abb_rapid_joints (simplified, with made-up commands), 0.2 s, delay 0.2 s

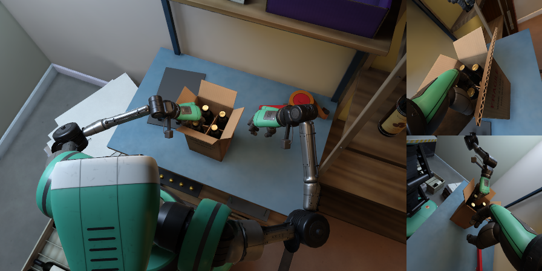R joints 41 54 -24 101 98 -95 -54, 422 -236 356, -1 1 -100, 3 100 1, 23, tips 15 28 125, 24 66 125, 6 65 125, -10 40 66, -22 39 59. L joints 39 39 -54 113 53 -61 1, 426 23 228, 4 -5 -100, -55 83 -6, 12, tips 17 -29 124, 15 -68 126, 7 -45 63, -10 -43 56, -22 -41 51. Torso joints 421. Base. Camera -61 -300 1448, 34 21 -92, 36 -93 -8
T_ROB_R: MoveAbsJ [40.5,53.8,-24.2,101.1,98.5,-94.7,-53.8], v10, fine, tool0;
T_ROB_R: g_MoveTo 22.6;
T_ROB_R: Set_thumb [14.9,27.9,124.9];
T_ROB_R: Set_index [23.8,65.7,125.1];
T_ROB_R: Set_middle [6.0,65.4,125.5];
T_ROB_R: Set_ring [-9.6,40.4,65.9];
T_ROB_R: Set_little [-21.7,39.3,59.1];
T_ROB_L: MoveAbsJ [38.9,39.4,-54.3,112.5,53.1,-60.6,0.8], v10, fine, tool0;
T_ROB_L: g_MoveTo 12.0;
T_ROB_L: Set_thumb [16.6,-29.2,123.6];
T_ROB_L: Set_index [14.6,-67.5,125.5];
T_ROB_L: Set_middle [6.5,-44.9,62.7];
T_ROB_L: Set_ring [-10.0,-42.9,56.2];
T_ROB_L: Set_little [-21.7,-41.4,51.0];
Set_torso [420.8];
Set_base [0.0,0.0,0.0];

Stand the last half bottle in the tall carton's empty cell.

T_ROB_R: MoveAbsJ [41.4,48.8,-28.5,98.3,93.1,-91.9,-53.3], v200, fine, tool0;
T_ROB_R: g_MoveTo 22.5;
T_ROB_R: Set_thumb [14.9,27.6,124.8];
T_ROB_R: Set_middle [5.9,65.5,125.5];
T_ROB_R: Set_ring [-9.7,40.8,65.0];
T_ROB_R: Set_little [-21.3,39.5,58.9];
T_ROB_L: MoveAbsJ [41.1,39.8,-52.9,115.0,55.0,-64.2,2.4], v150, fine, tool0;
T_ROB_L: g_MoveTo 17.4;
T_ROB_L: Set_thumb [17.6,-24.9,123.6];
T_ROB_L: Set_index [14.6,-71.7,125.5];
T_ROB_L: Set_middle [6.5,-44.9,62.8];
T_ROB_L: Set_ring [-10.2,-42.4,55.8];
T_ROB_L: Set_little [-21.1,-40.9,51.6];
Set_base [-0.1,0.0,0.0];
